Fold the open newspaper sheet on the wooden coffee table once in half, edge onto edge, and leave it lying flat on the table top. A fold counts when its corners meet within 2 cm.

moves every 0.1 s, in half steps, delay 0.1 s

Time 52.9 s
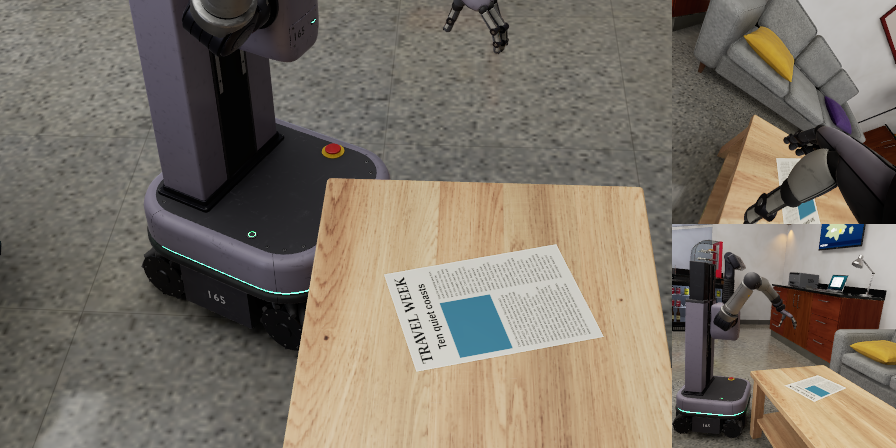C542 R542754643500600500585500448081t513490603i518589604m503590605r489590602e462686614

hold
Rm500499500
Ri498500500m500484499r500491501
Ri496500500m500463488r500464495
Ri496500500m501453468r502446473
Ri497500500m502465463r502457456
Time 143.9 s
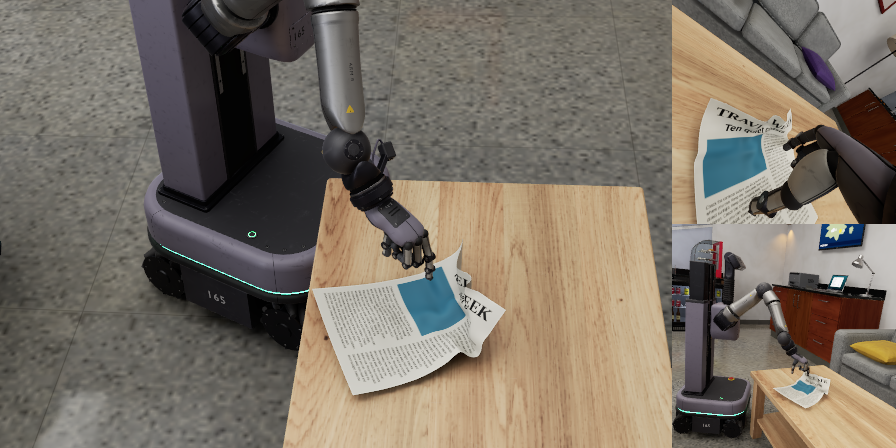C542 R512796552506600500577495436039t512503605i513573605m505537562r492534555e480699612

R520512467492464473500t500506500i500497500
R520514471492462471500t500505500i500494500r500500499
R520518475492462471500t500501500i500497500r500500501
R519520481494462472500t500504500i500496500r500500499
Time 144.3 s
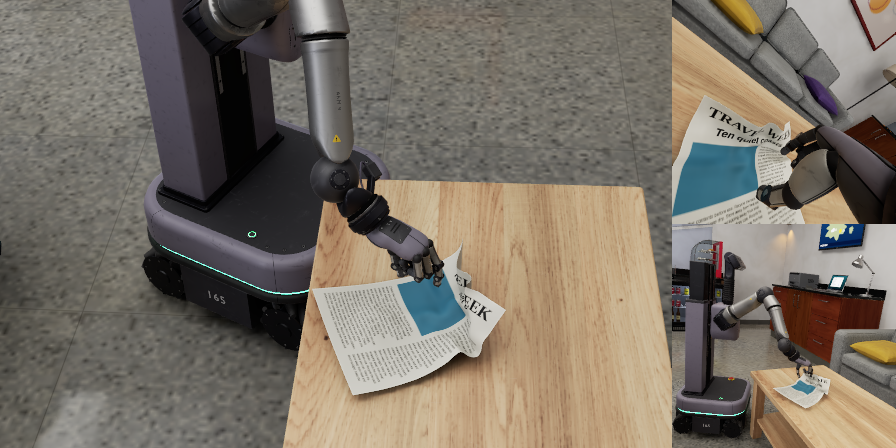C542 R516798546521598499587481454029t512511605i512567605m505537562r492534555e476705602

R517522483494462472500t500499500i500501500r500500501
R515524487494462472500t500499500
R515526489492462471500i500502500
R514528493492462471500
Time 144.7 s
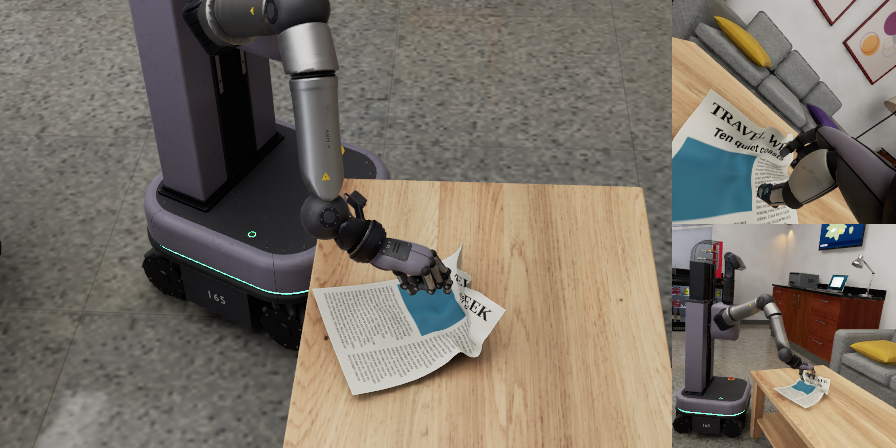C542 R519802544536593502590466474029t512511605i512567605m505537562r492534556e473715592

R514528495492462471500
R512530497494462472500
R510530499494462472500
R506532498494462472500
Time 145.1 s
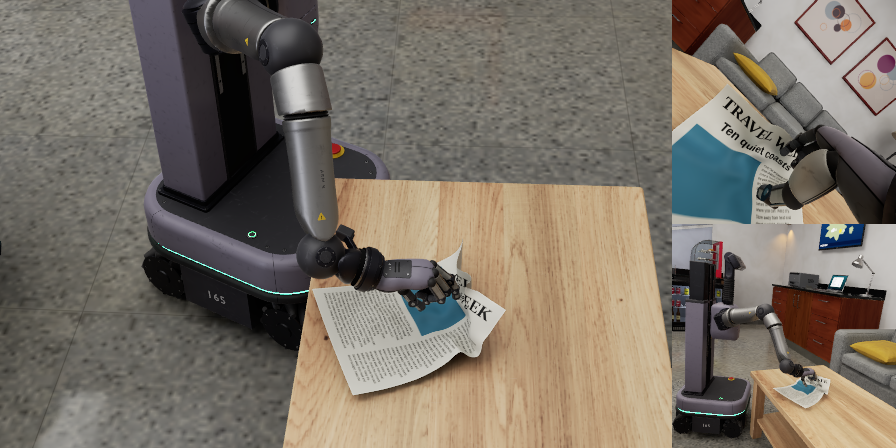C542 R522807543550587507587451496029t512510605i512568605m505537562r492534556e470728585

R504530498494462472500
R502528500494466474500
R500524500495470478500
R500518502495478482500
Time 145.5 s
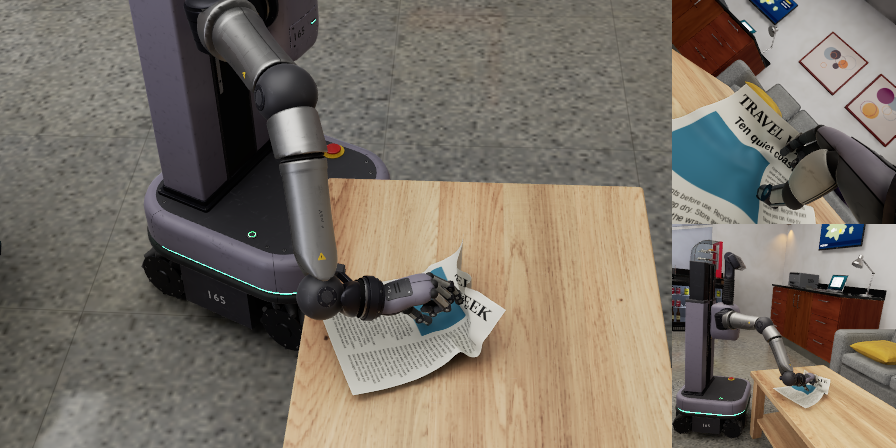C542 R523813543561578517576437516030t512510605i512568605m505537562r492534556e467745582

R500512502497484488500
hold
hold
hold
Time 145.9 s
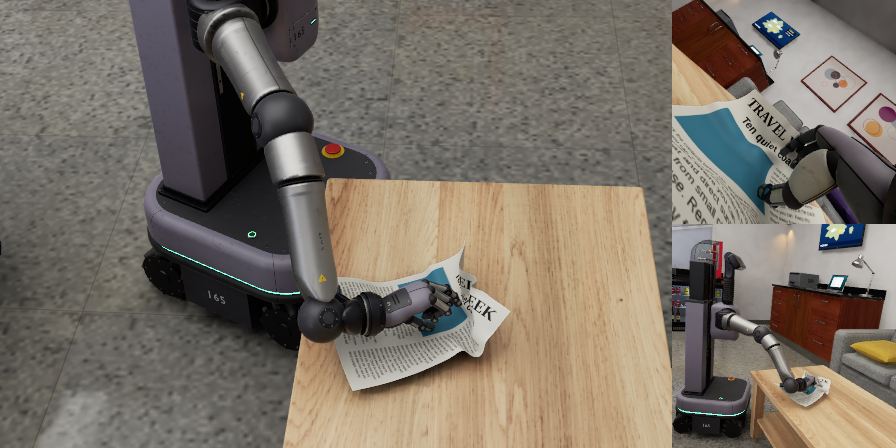C542 R523814543563575520571433523028t513512605i512568605m505537562r492534556e466752582

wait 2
Rt500497500
hold
R504500502500500504500t500487499i500509500
R510500505497500512500t500476498i500517500
R514500505495500520500t501469495i501519499
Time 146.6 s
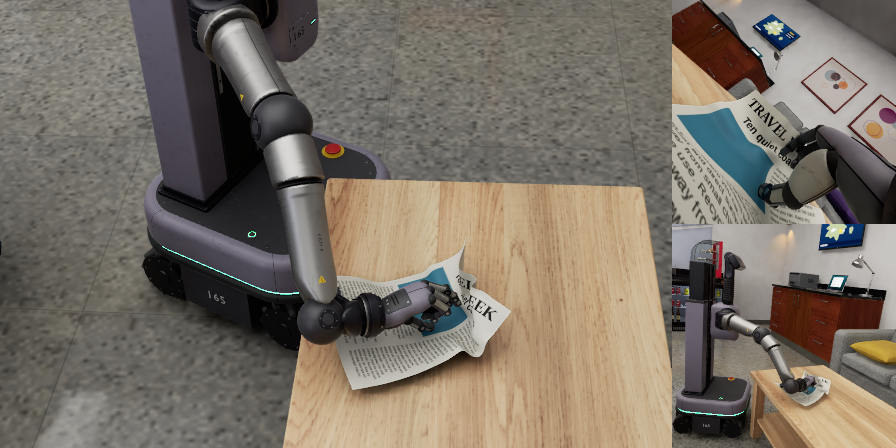C542 R524814543563575520571434523032t513510604i512573605m505537562r492534556e466751582

R514504505492500526500t501468492i501512498
R514510505490500529500t501470490
R512514505490502529500t501473490
R512516507492502530500t499478490
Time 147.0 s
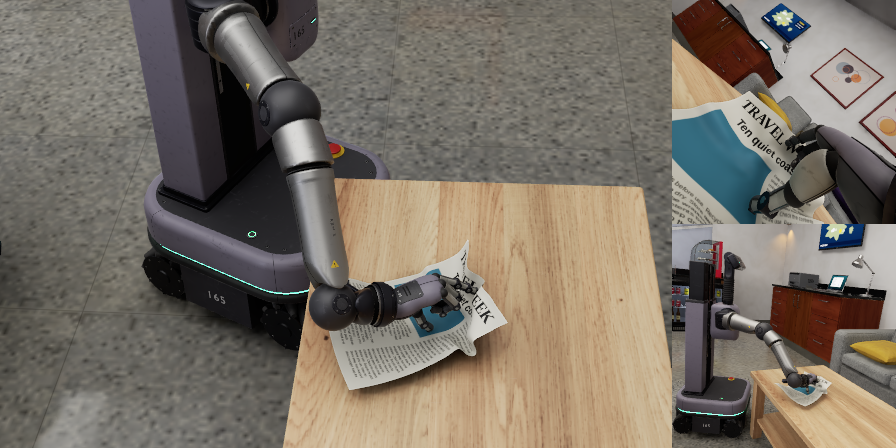C542 R526812544553583517579445526056t513494604i513588604m505537562r492534556e471744584

R510518507492502530500t502482491
R512516507492500528500t503487493
R512514505492500528500t502493497
R514512505492500526500t503498500
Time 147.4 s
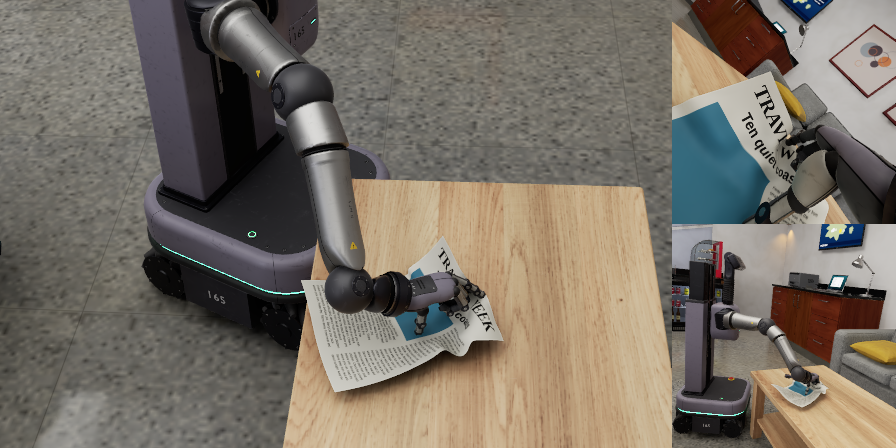C542 R528814544538591513587460528073t514477596i513589604m505537562r492534556e476741587

R514508505492502528500t498503502
R514508507490502527500t499506503
R514508507490502525500t501508504
R514508505490500525500t503509505
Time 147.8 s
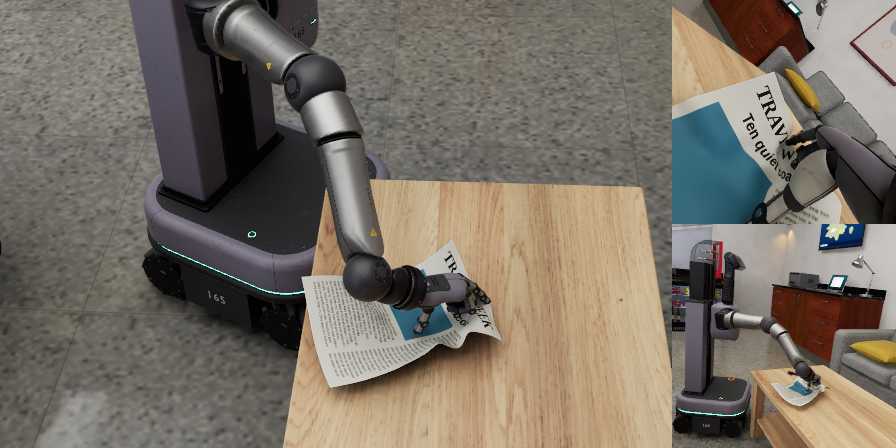C542 R530816545524597508592475529072t513479598i513589604m505537562r492534556e481739590

R512508505490500525500t502509504
R510510503490500527500t501509503
R508510502490500525500t500508503
R504508502493500522500t500507502
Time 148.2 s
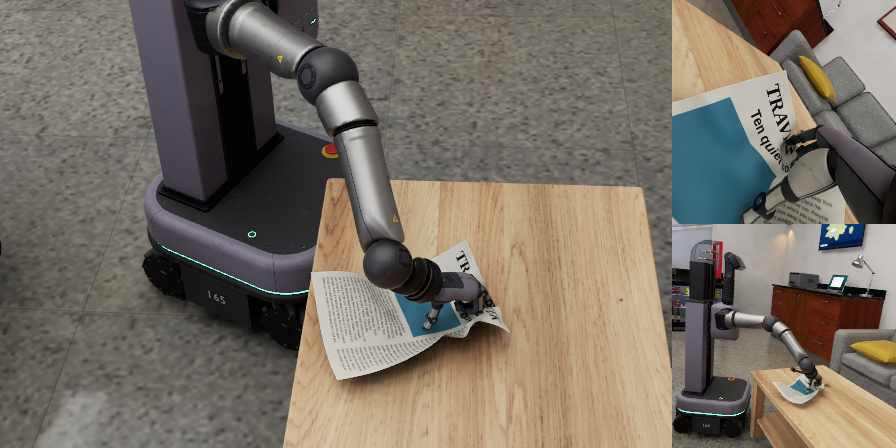C542 R531818545509600503595491530063t516487601i513589604m505537562r492534556e485739594

hold
Rt501505501
hold
Rt501502500
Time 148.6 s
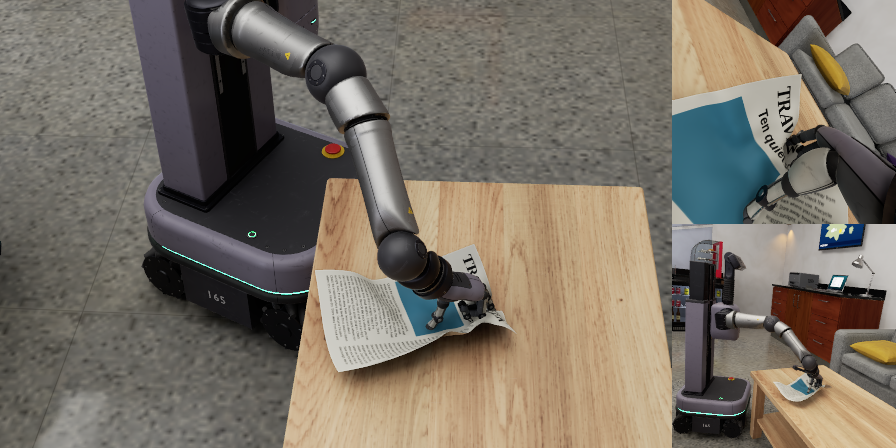C542 R531819545501600501595498531059t516491602i513589604m505537562r492534556e486739595

Rt500499499i499500500
Rt499497498
Rt499495498
Ri500499500
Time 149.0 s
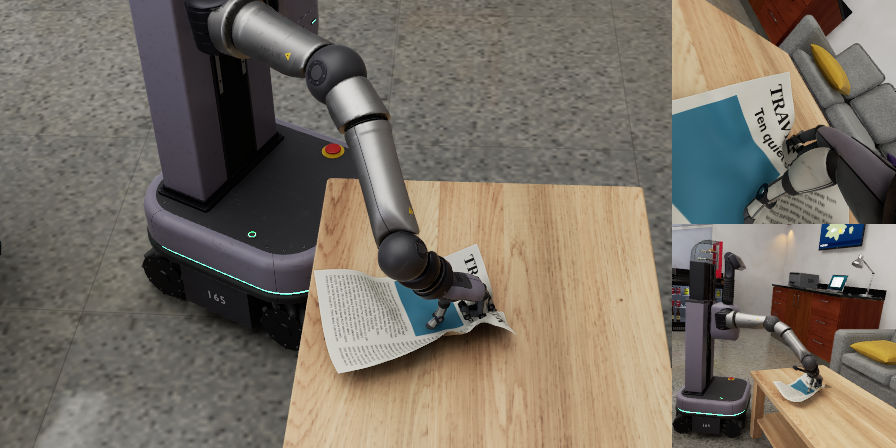C542 R531819545501600501595498531062t515489601i512590603m505537562r492534556e486739595

hold
hold
hold
Ri501499500
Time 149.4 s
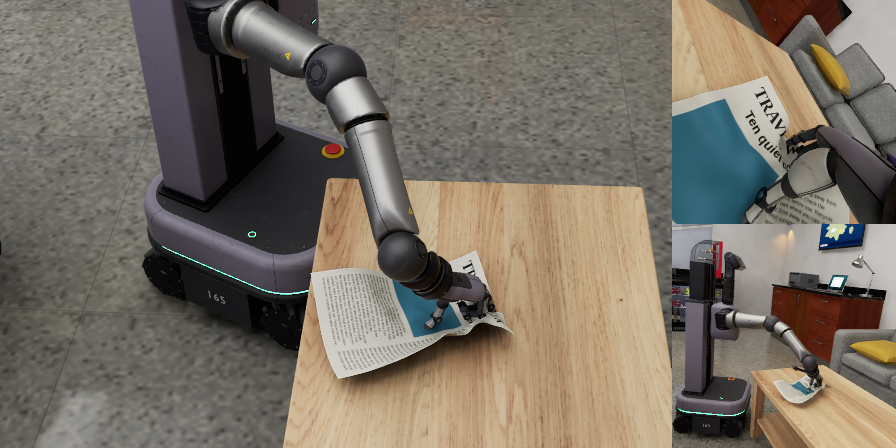C542 R531819545502600501595498531064t515486600i512589603m505537562r492534556e486739595

Ri501497501
Rt499500500i501496501
Rt498502503i500495502
Rt498503503i500494502
